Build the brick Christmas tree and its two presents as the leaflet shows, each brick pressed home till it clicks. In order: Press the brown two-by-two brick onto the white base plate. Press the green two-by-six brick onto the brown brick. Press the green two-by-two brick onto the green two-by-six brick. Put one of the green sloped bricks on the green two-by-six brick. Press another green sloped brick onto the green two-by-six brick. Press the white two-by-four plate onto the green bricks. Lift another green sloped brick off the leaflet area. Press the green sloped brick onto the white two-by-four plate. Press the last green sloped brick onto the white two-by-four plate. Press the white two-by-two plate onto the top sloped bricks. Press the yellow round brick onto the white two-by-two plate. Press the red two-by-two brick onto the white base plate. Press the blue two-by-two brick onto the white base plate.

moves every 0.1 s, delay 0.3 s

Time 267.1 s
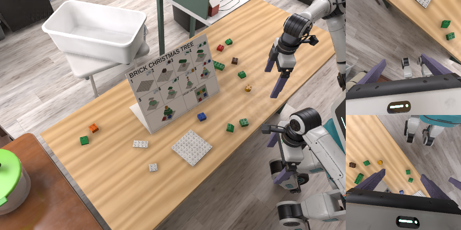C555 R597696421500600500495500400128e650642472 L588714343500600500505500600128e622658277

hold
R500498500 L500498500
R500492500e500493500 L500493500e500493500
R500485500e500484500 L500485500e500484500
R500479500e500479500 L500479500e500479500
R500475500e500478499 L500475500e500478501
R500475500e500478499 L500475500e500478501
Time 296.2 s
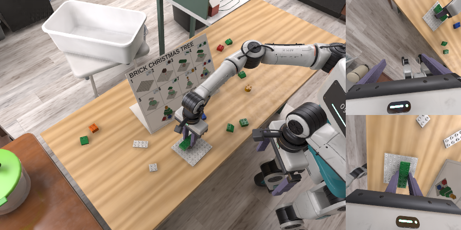C555 R517743382500600500428500570030e572666431 L570683323500600500487500599128e615628264

R500508500
R500510500
R500511500
R500506500
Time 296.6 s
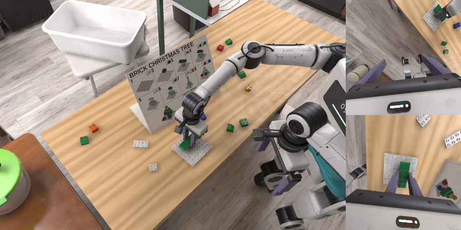C555 R517744382500600500428500570030e572667431 L570683323500600500487500599128e615628264

R500502500
R500501500
hold
hold
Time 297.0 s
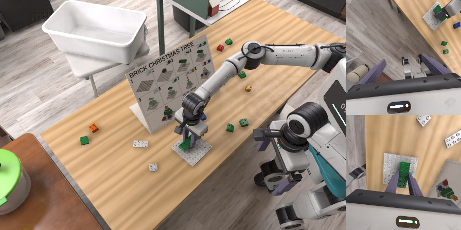C555 R517744382500600500428500570030e572667431 L570683323500600500487500599128e615628264

R500501500500500500524
hold
hold
hold
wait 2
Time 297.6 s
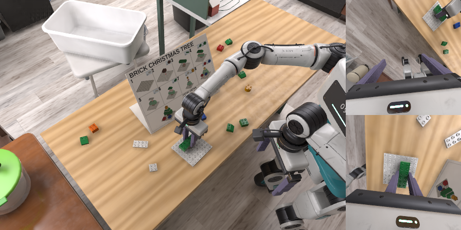C555 R517745382500600500428500570038e572667431 L570683323500600500487500599128e615628264

R500495500
R500487500
R504477502499501500500
R512469505499503500500
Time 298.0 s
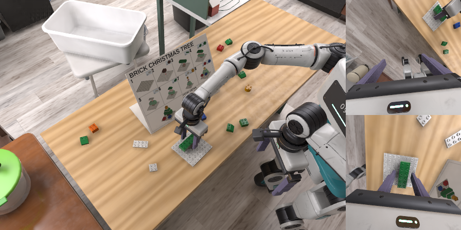C555 R517745382500600500428500570054e572667431 L570683323500600500487500599128e615628264

R523470510500506500500
R535480516500509499500
R542491520500511499500
R545498521500512499500
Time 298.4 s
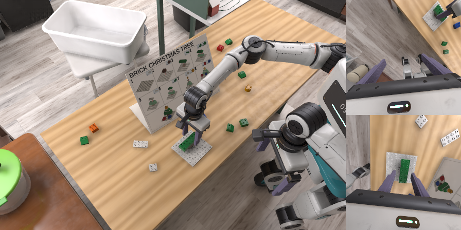C555 R519736383500600500430500571054e573662436 L570683323500600500487500599128e615628264

R546502520500512499500e515494539
R547505520500512499500e516496536
R546507521500512499500e517497533
R546509521500512498500
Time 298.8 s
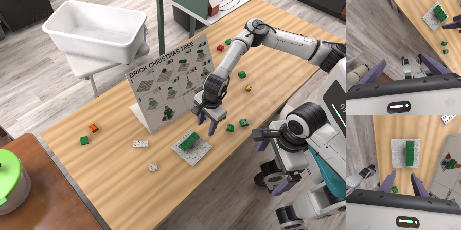C555 R538730391499600500443500582054e579656458 L570683323500600500487500599128e615628264

R545511521500512498500
R545512520500512499500
R544514520501511499500
R541516519501511499500
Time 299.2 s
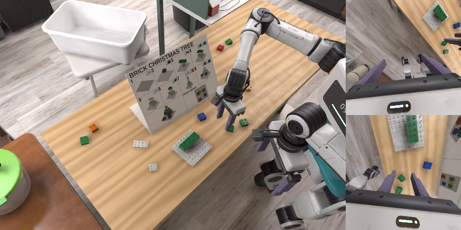C555 R556733399499600499457500590054e585656469 L570683323500600500487500599128e615628264

R533516515500509499500
R523514510500506499500
R513510505
R505505502500501499500
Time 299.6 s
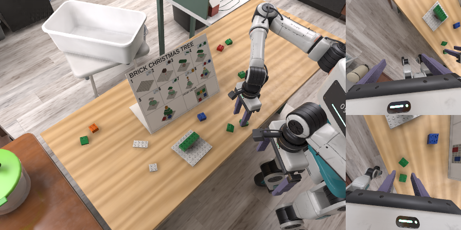C555 R574738408499600500473500596054e593659480 L570683323500600500487500599128e615628264

hold
hold
hold
hold
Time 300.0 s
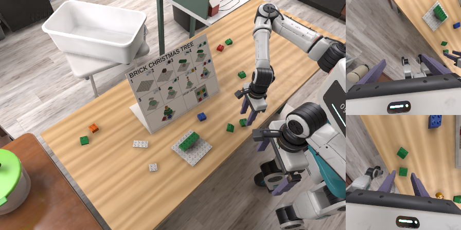C555 R581743411500600500479500598054e596661483 L570683323500600500487500599128e615628264

R499506499500499500500
R499512499
R500515499500499500500
R500514499500499500500e497502498
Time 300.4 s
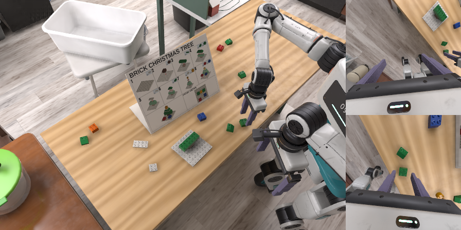C555 R581744411500600499478501598054e596662483 L570683323500600500487500599128e615628264

R500511500
R500507500
R500504500
hold
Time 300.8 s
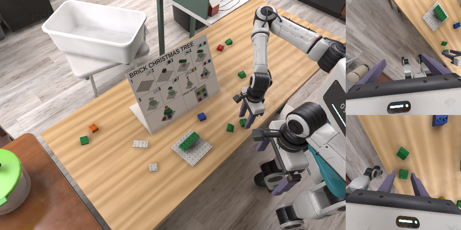C555 R581749410500600500477500597054e595663482 L570683323500600500487500599128e615628264

hold
hold
R500500500500500500460
R500500500500500500460
R500500500500500500460
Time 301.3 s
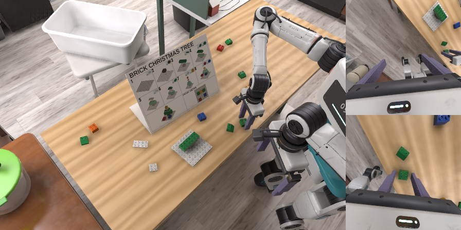C555 R581750410500600500477500597054e594664482 L570683323500600500487500599128e615628264

R500500500500500500460
R500500500500500500469
hold
R499495500
R498486499
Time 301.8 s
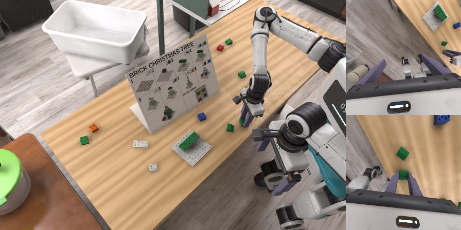C555 R581750410500600500477500597031e594664482 L570683323500600500487500599128e615628264

R490478495500497500500
R476474489501493500500
R464475484501491499500
R457480480500489499500
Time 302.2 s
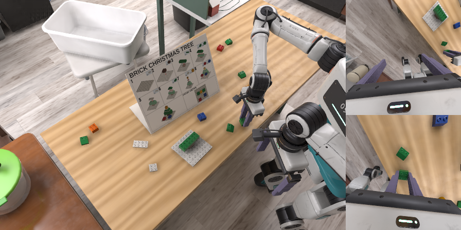C555 R580748410500600499477501597030e595663482 L570683323500600500487500599128e615628264

R453485479499488500500e481492473
R452489479500488501500e481493470
R452492478500488502500e481497467
R451494478500487501500e482501466
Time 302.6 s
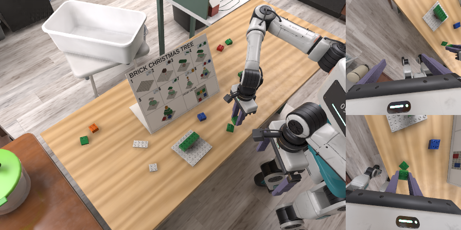C555 R564737403502600500462500593030e586657471 L570683323500600500487500599128e615628264

R451496478499487501500e483503464
R451498478499488501500e484504460
R451500479500488502500
R452503480500488502500
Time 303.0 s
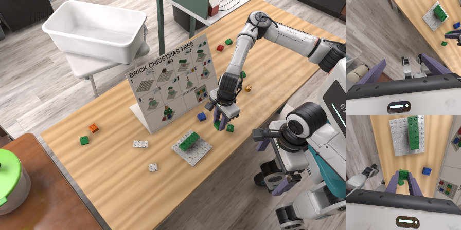C555 R545733394501600500448500585030e580657460 L570683323500600500487500599128e615628264

R461506483500490502500
R473509489500493502500
R484509494500496502500
R493508498
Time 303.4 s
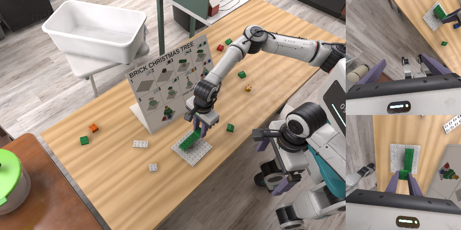C555 R525733385502600500433501574030e573660441 L570683323500600500487500599128e615628264

R498506500
R500504501
R500503501
hold
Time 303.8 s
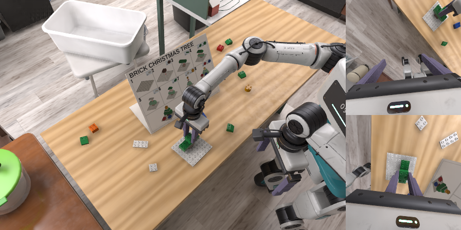C555 R517736382500600500428500569030e572663432 L570683323500600500487500599128e615628264

hold
hold
hold
hold
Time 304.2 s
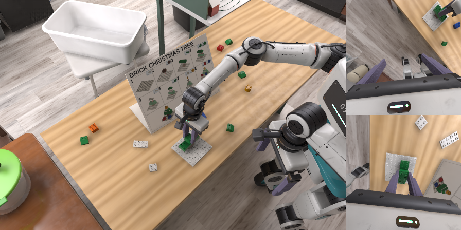C555 R517738382500600500428500569030e572663432 L570683323500600500487500599128e615628264

R500501500
R500502500
R500503500
R500503500
R500504500
R500507500
R500509500
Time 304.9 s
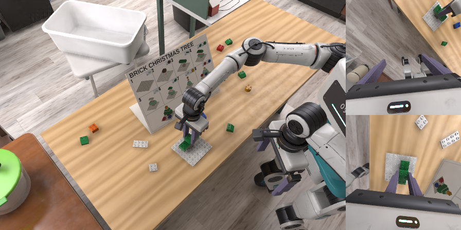C555 R517738382500600500428500569030e572664432 L570683323500600500487500599128e615628264

R500510500
R500505500
R500502500
R500501500
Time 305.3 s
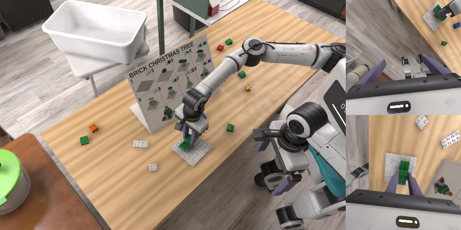C555 R517739382500600500428500569030e572664432 L570683323500600500487500599128e615628264

hold
hold
R500501500500500500524
hold
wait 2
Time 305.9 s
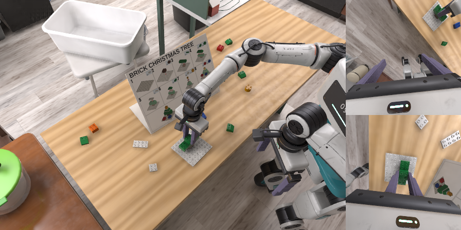C555 R517739382500600500428500569030e572664432 L570683323500600500487500599128e615628264

hold
hold
R500494500
R500483500
R504472504
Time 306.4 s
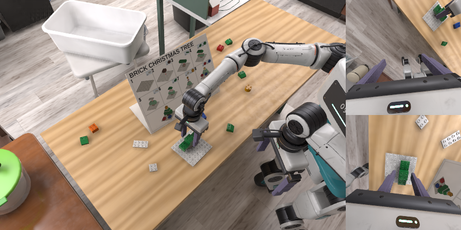C555 R517740382500600500428500569054e572664432 L570683323500600500487500599128e615628264

R511465512500501500500
R519467523500502500500
R527477535500503499500
R532486543500503499500
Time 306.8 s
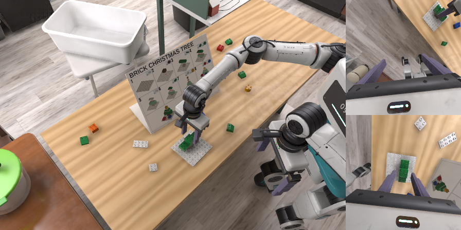C555 R517733382500600500428500569054e572661434 L570683323500600500487500599128e615628264

R533491546500504499500
R532494546500504499500
R531496547500503499500e527497547
R529498549500503498500
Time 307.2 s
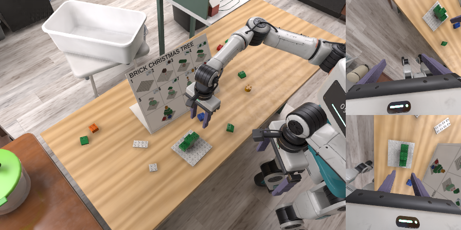C555 R528722396499600500431500572054e577654453 L570683323500600500487500599128e615628264

R528499550500504498500
R528499550501504499500
R527500550501504499500
R525501551501504499500
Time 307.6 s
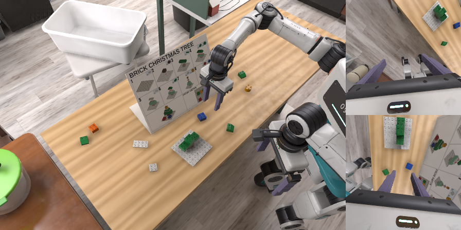C555 R541720416499600499435500576054e590654475 L570683323500600500487500599128e615628264

R524501552500504499500
R523502552500504499500
R522502552501504499500
R521503552501503499500
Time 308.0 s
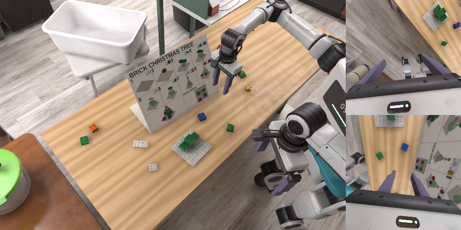C555 R553720438499600500439500579054e606657491 L570683323500600500487500599128e615628264

R519503553500503499500
R518504553500504499500
R518504553501504500500
R517505553501504500500
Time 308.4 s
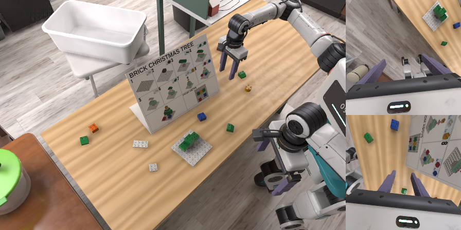C555 R562720461500600500444500583054e625664501 L570683323500600500487500599128e615628264

R516505554501504499500e526511502
R514506554501504499500e522510501
R512507554501504500500e518510500
R512507554501503500500
